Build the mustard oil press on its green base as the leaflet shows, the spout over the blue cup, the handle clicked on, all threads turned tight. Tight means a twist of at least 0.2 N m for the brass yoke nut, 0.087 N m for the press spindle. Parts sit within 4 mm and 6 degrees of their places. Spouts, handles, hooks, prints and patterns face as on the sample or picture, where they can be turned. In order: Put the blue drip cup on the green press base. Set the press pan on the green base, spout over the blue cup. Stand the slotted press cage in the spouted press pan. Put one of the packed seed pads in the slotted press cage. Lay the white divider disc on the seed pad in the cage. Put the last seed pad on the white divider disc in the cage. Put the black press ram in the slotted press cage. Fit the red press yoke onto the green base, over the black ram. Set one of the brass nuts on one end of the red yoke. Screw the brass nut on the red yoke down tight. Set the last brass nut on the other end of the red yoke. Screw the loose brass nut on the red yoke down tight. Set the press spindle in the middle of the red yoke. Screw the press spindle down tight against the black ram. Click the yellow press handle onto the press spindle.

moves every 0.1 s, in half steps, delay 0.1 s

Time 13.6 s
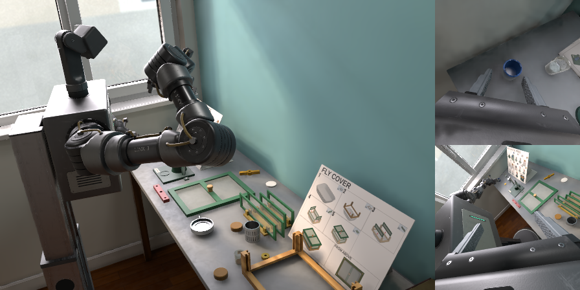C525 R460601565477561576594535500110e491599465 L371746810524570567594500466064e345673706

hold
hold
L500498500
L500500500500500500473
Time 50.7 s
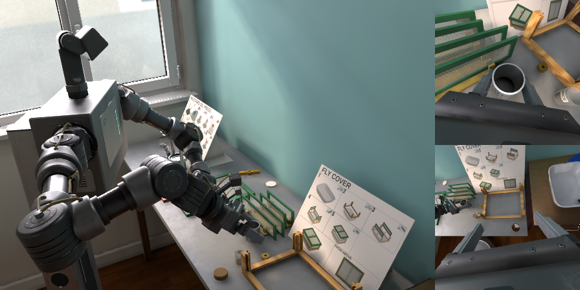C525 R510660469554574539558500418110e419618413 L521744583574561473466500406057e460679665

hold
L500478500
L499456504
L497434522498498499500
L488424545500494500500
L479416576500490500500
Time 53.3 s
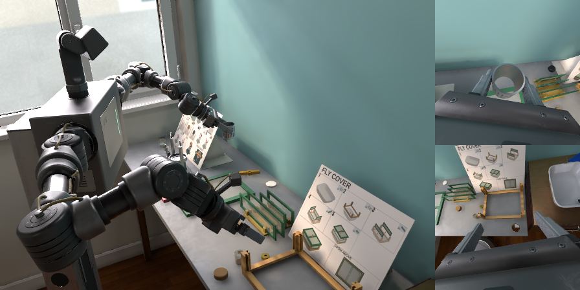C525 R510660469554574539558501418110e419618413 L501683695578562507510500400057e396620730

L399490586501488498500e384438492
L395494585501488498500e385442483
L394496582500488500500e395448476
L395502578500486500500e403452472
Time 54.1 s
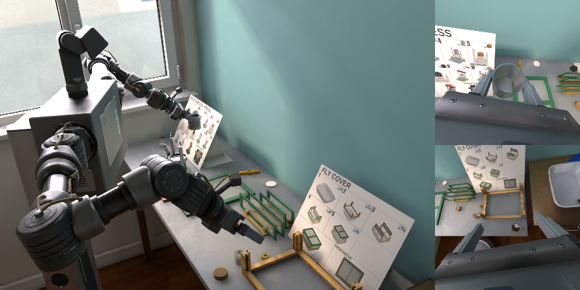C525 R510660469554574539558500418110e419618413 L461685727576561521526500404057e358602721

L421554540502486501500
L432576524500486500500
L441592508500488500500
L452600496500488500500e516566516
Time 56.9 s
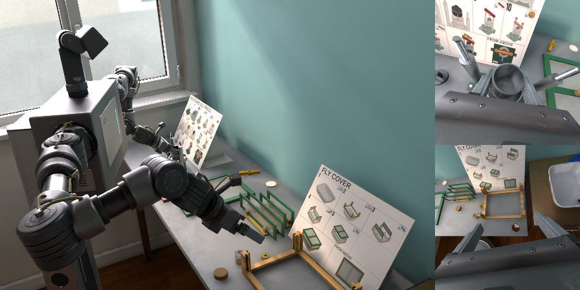C525 R510660469554574539558500418110e419617413 L440727733571561534543500410057e390626730

hold
L500500500500500500513
hold
hold
hold
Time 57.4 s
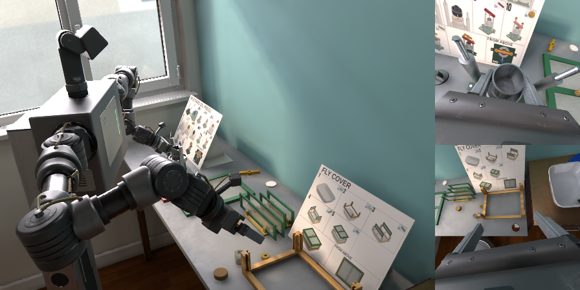C525 R510660469554574539558500418110e419617413 L440727733571561534543500410070e390626730

hold
hold
L491486496
L475460487
L461438473500504500500
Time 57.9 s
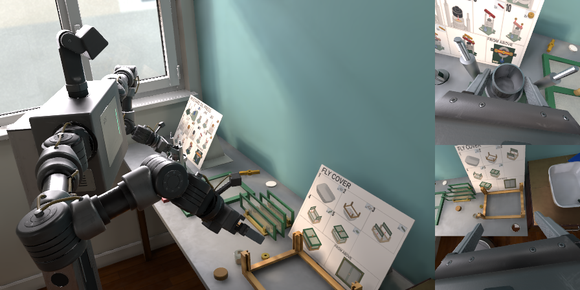C525 R510660469554575539558500418110e418617413 L438724732571562534543500410070e387623730

L454428454500510500500
L468444434500518500500
L495476416501524503500
L518506403501528503500
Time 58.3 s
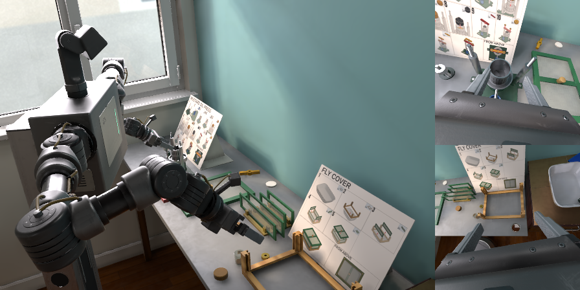C525 R509660469554574539558500418110e419617413 L431713720574562526533501406070e379616729

L535526397499530502500e575564508
L539536395499530502500e574574502
L541540395499528502500e557574495
L542540393501528503500e529570493
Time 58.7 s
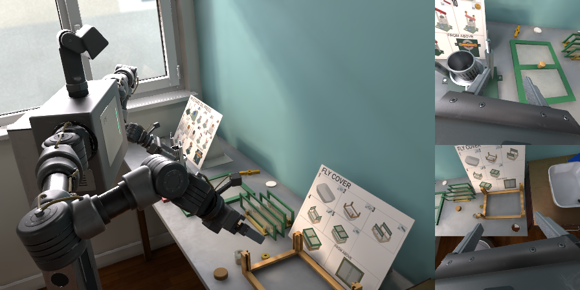C525 R510660469554575539558500418110e419618413 L439719699577563511513501401070e392629729

L543544389499528504500e525572488
L546546384499530504500e532574486
L552540390499530502500
L550538396499530502500
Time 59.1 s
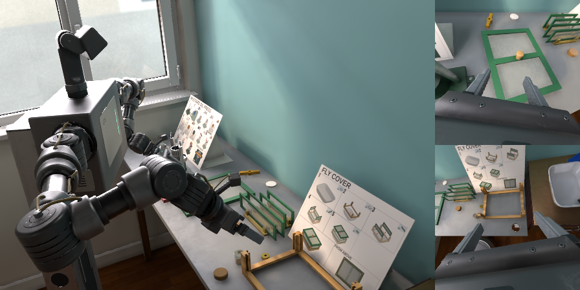C525 R510660469554574539558500418110e418617413 L448728677576565496494501400070e398643727

L551538394501530503500
L551534394501528503500
L551530394501528503500
L553528396499528504500e565542470
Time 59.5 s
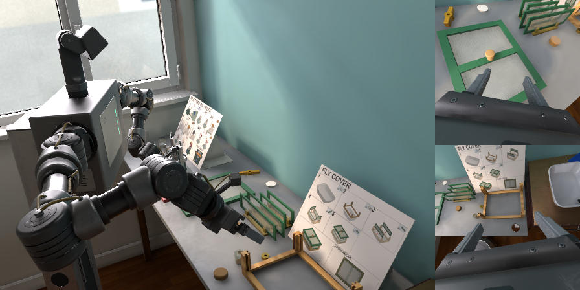C525 R510660469554574539558500418110e419617413 L458735656572566481474501403070e407655721

L556526398499530504500e572534467
L559524397501530503500e578530464
L559522397501528503500e581526461
L561518398502528504500
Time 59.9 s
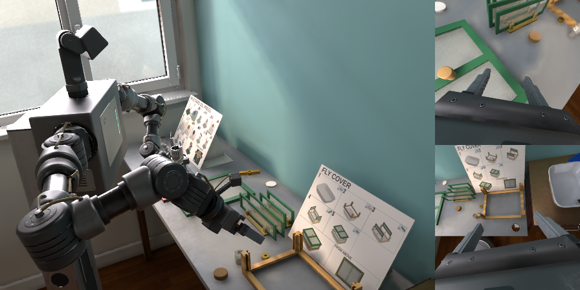C525 R510660469554575539558500418110e419617413 L470740635566568468455501411070e422662714

L561516401502528504500
L563514405501528503500
L564510408501530503500
L565504421501528503500e589484449
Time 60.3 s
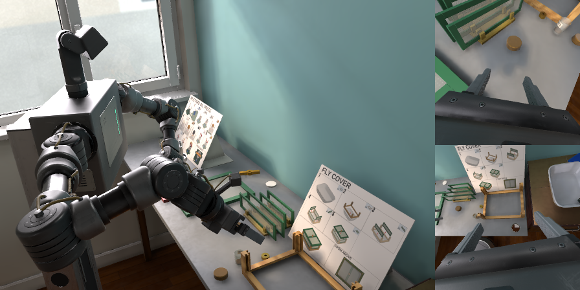C525 R510660469554575539558500418110e419617413 L483743615557569456438501421070e440664704

L562496438502524504500
L556488458502520504500
L549480478501518503500
L543478491502514501500
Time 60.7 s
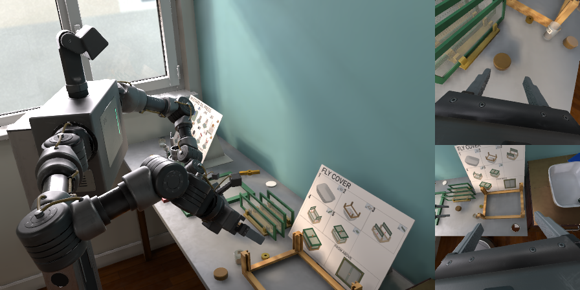C525 R510660469554575539558500418110e419617413 L494741606549571449427500431070e453659697

L536480498502510501500
L524486500500508500500
L513492499
hold
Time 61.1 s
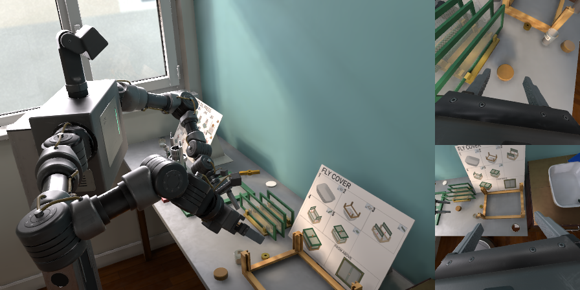C525 R510660469554574539558500418110e419617413 L500738605546571446423500436070e456655696

L503498499
L500500500
L500500500
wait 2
L511520488
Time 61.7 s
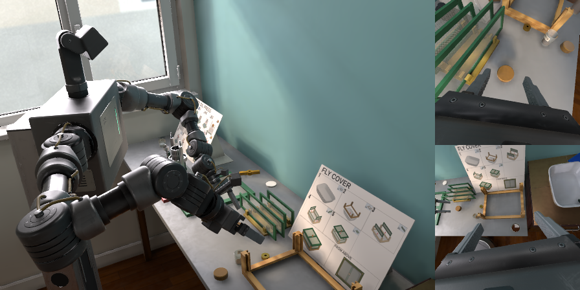C525 R510660469554574539558500418110e419617413 L500738605546571446424500436070e456655696

L522538476
L526552469
L523552474
L513542485
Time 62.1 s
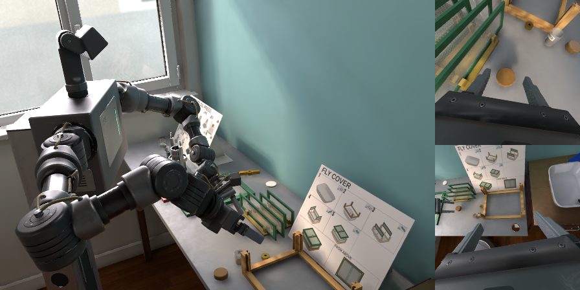C525 R510660469554575539558500418110e419617413 L504746601546571446424500436070e459661689

L503522495
L500508500500500500500
L499502502
hold
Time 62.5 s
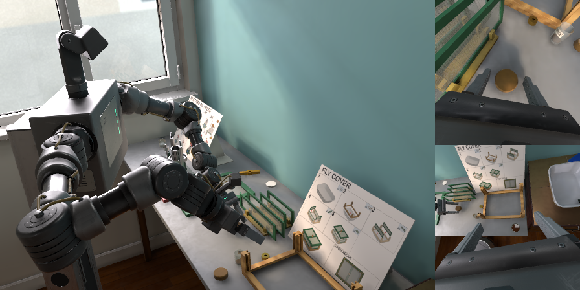C525 R510660469554574539558500418110e419617413 L505750599546571446423500436070e459663687

L500500500500500500473
hold
hold
hold
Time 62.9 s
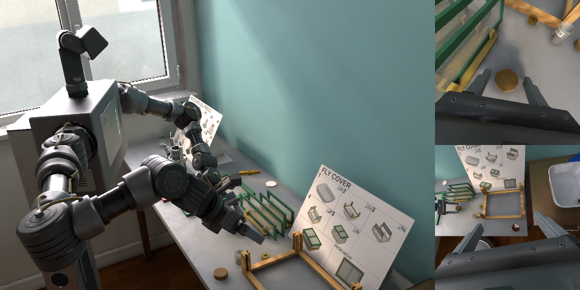C525 R510660469554574539558500418110e419617413 L505750599546571446423500436062e459663687

hold
hold
hold
L500500500500500500496
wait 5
L498472503
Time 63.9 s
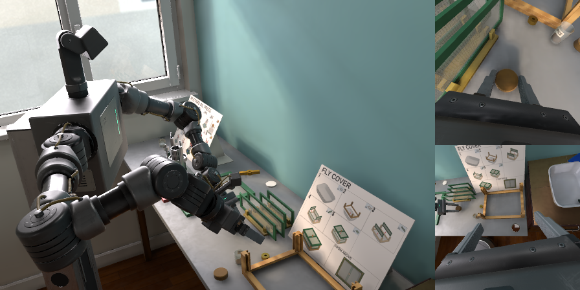C525 R510660469554574539558500418110e419617413 L505750599545571446423500436046e459663687

L492446509500498500500e503464524
L476438532500492500500
L451452553500484500500
L435466576500478500500
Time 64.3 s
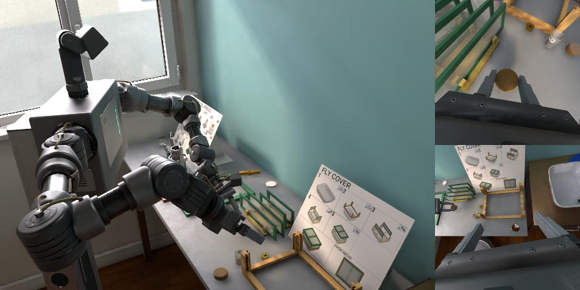C525 R510660469554574539558501418110e419617413 L500740605548571449427500431046e456657695

L427476588500476500500
L427484595500474500500
L429492595498474499500
L433498597500474500500e411490558
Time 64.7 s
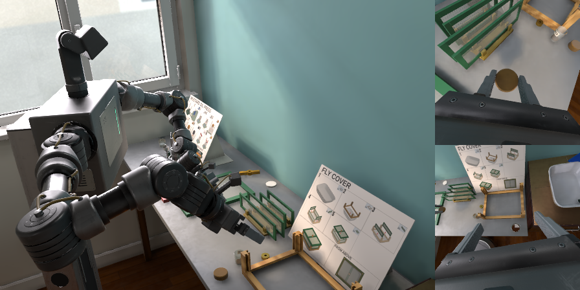C525 R510660469554574539558500418110e418617413 L486736623557571458440500420046e439655710

L435502601500474500500e413484552
L437504602500474500500e415482546
L435508604500474500500e414482540
L438504600501476498500e423478534
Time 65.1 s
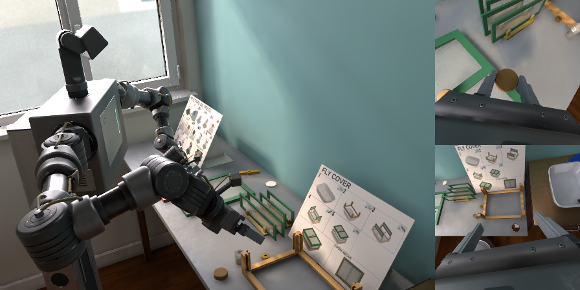C525 R510660469554574539558500418110e418617413 L473737644563571469455500410046e421652719

L437500602501474498500
L438492600498474499500
L439486599498474499500
L439480599500474500500
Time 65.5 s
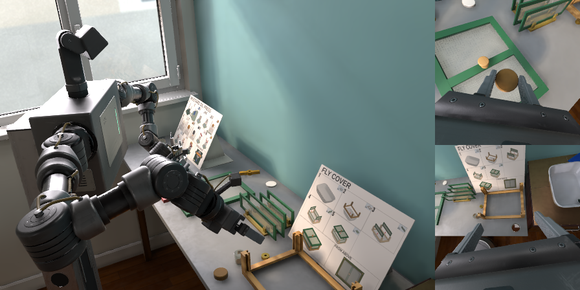C525 R510660469554574539558500418110e418617413 L460735664568571480472500404046e407644725

L438474596500474500500
L438466596500474500500
L439460594501476498500
L441454593501476498500
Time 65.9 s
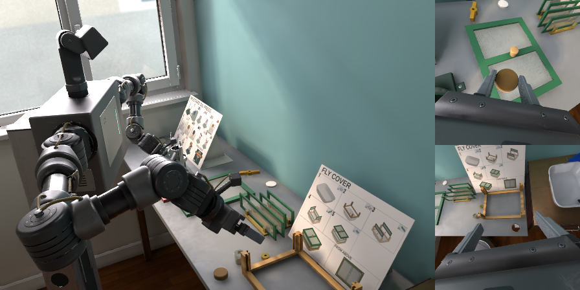C525 R510660469554574539558500418110e418617413 L448729684570571492489500401046e395632729

L441452593500474500500
L442450594500474500500
L445452593500474500500e452422499
L450454597500474500500
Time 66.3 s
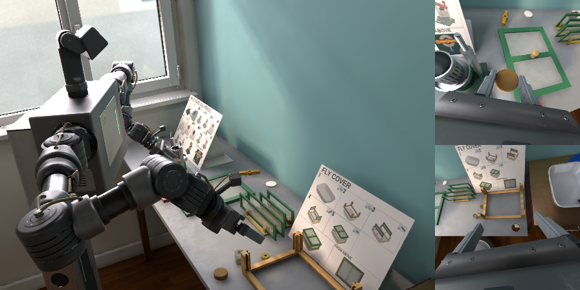C525 R510660469554574539558500418110e418617413 L437719702570571505507500400046e386617730

L460460596500474500500
L475472589502478501500
L489482582502480501500
L499492568500484500500
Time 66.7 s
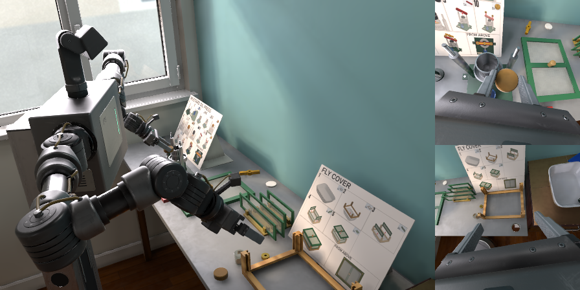C525 R509660469554574539558500418110e418617413 L431713720569571516523500403046e380605728

L507498553500488500500
L508500537500492500500
L505500525
L504500512500498500500
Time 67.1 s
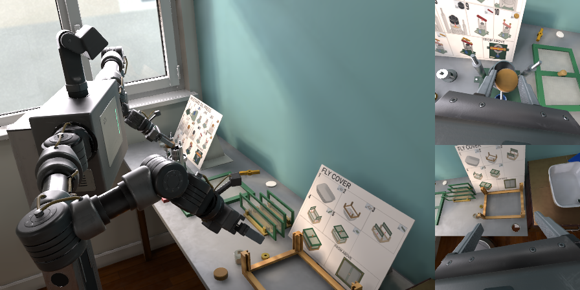C525 R510660469554574539558500418110e419617413 L432713729568571520529500404046e379603728

L501500506
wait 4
L500500500
hold
hold
L512504504
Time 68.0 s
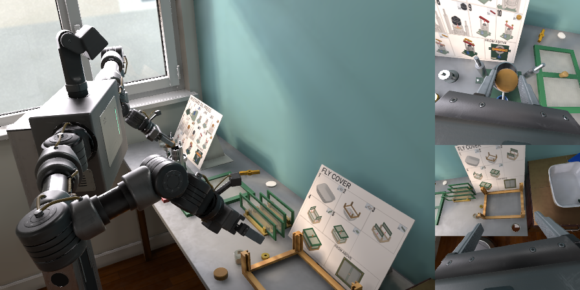C525 R510660469554574539558500418110e419617413 L432713730567571521529500404046e379603728

L524508507
L532512510
L531514512
L521518508
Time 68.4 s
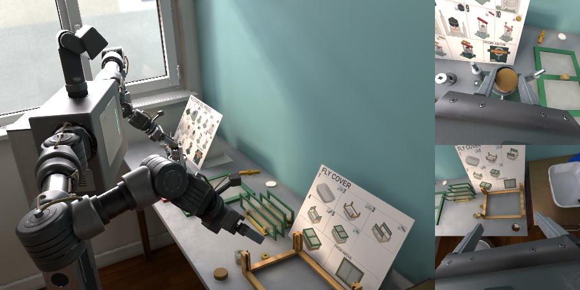C525 R510660469554574539558500418110e418617413 L437715731568571520529500404046e381605728

L508518503
L502514501
L500508500
hold
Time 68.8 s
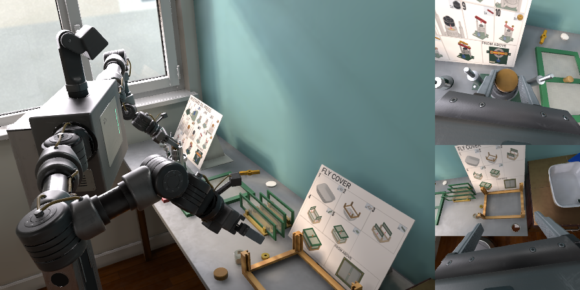C525 R510660469554574539558500418110e419617413 L439718732567571520529500404046e382608729

hold
hold
L500500500500500500513
hold
hold
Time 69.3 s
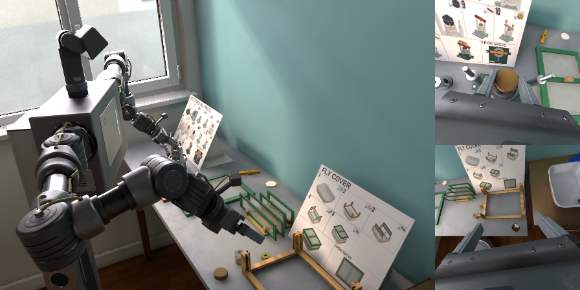C525 R510660469554574539558500418110e419617413 L439718732567571521529500404053e382608729

hold
hold
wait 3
L485484497
L476468493500500500513
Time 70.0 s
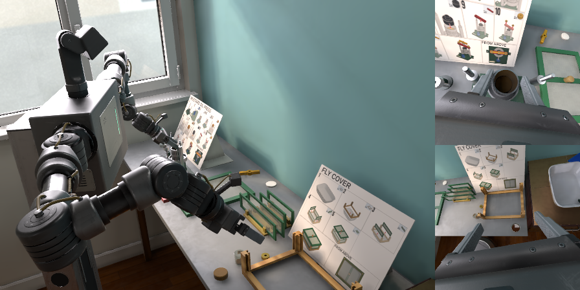C525 R510660469554575539558500418110e418617413 L438718732568571520529500404059e382607729

L491452499
L521444508
L559448509503502499500
L585460500
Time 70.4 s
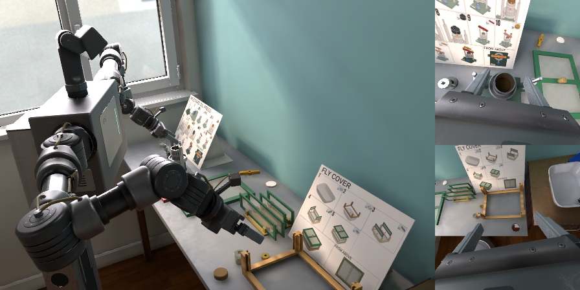C525 R509660469554574539558500418110e419617413 L441707732568571521529500404072e378598727

L597478482500504500500
L598490463
L600498447500504500500
L600500440
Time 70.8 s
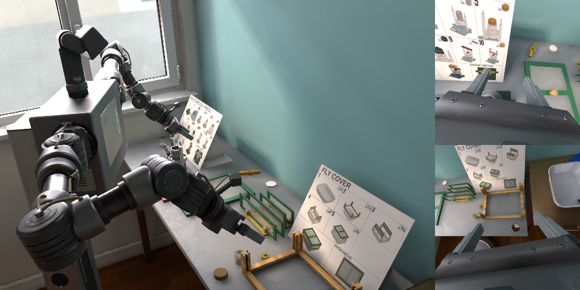C525 R510660469554575539558500418110e419617413 L461705726568571519527501404072e382602728

L601504439500504500500
L601508439
L602516444
L601528449500502500500
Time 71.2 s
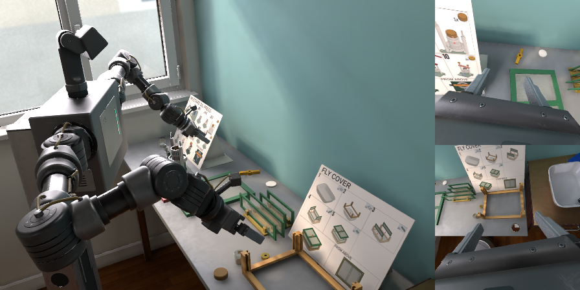C525 R510660469554574539558500418110e419617413 L481706714568571518525501403072e392615730

L600538450500504500500
L595546451500504500500
L595550451500504500500e580586480
L593552450e581580474
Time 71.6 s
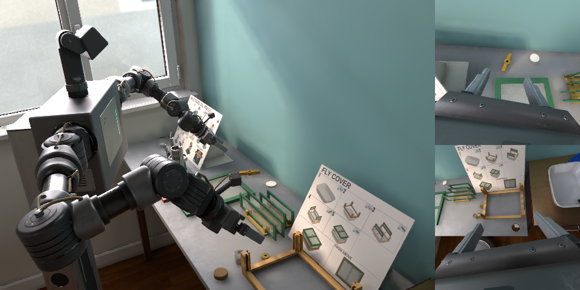C525 R510660469554575539558500418110e419617413 L501715704569571516523501403072e407634728

L594552448500504500500
L591554449
L595552451500502500500
L592552452500502500500
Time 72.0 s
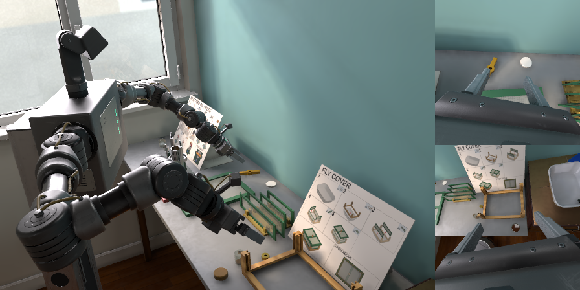C525 R510660469554575539558500418110e418617413 L520726694569571515520501402072e424650719

L584548456
L575544459501502498500
L560536466501502498500
L547528474500502500500
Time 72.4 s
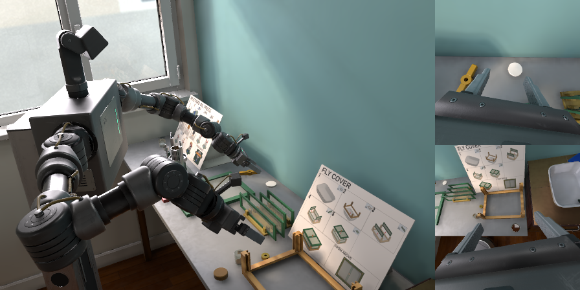C525 R510660469554575539558500418110e418617413 L536735685570570514519501402072e437660709

L534520482500502500500
L526516487
L516510491
L509504497
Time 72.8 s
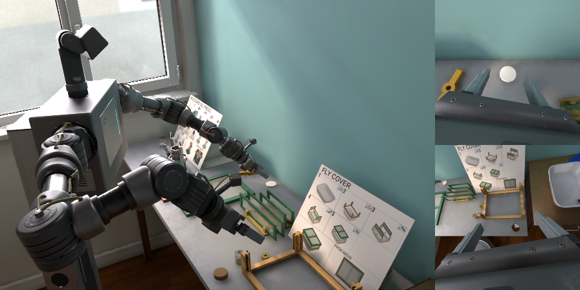C525 R510660469554574539558500418110e419617413 L542739682570571513518501402072e441663703

hold
hold
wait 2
L516520501
L530540502
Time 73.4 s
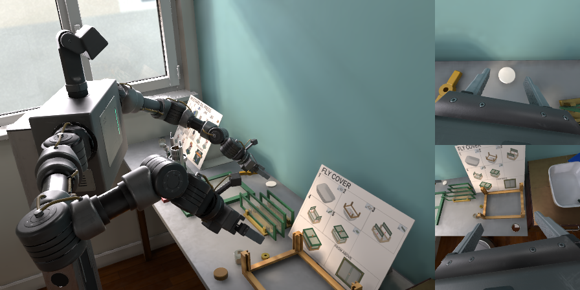C525 R510660469554574539558500418110e419617413 L542739682570570513518501402072e443664702

L536554501498500499500
L532554503
L519542501
L507522500500500500500
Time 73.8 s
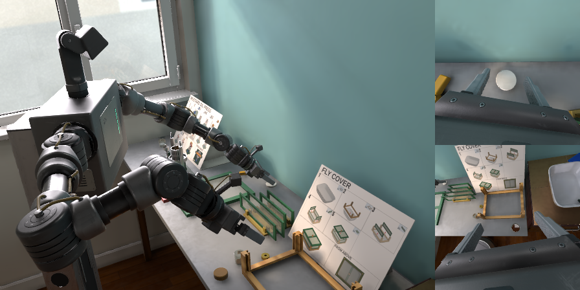C525 R510660469554575539558500418110e418617413 L549749683570570513518500402072e448669693

L499508502
hold
hold
L500500500500500500471
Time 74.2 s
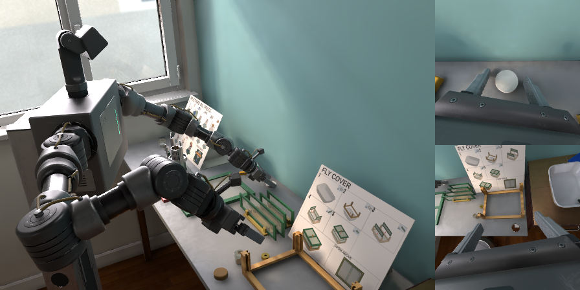C525 R510660469554574539558500418110e419617413 L549751683570570513518500402072e448670693

hold
hold
hold
hold
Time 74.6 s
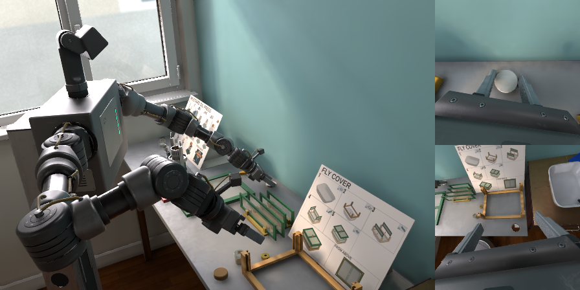C525 R510660469554574539558500418110e419617413 L549751683570570513518500402048e448670693

hold
L500500500500500500494
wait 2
L498478499
L496458502
L484440516500498500500
L467434533
